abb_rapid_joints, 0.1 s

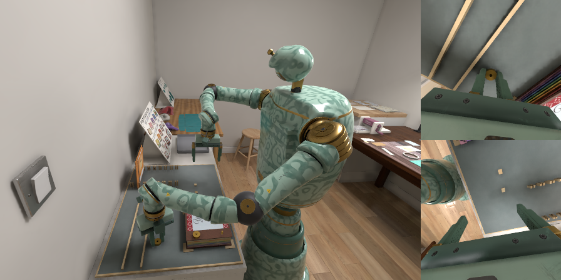R joints 99 35 -101 121 115 -96 26, 387 -113 953, 1 0 -100, 100 -1 1, 110. L joints 61 19 -48 57 84 -112 -3, 592 223 823, 0 0 -100, -90 -44 0, 23. Torso joints 327. Base. Camera 504 763 1462, -13 -90 -42, -99 13 5
T_ROB_R: MoveAbsJ [99.2,34.6,-101.0,121.0,115.0,-96.4,26.2], vmax, fine, tool0;
T_ROB_R: g_MoveTo 110.0;
T_ROB_L: MoveAbsJ [61.2,19.1,-48.5,57.1,83.7,-111.8,-2.7], vmax, fine, tool0;
T_ROB_L: g_MoveTo 23.1;
Set_torso [327.5];
Set_base [0.0,0.0,0.0];

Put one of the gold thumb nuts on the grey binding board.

T_ROB_L: MoveAbsJ [61.1,19.2,-48.5,57.3,83.7,-111.9,-2.6], vmax, fine, tool0;
T_ROB_L: g_MoveTo 38.1;
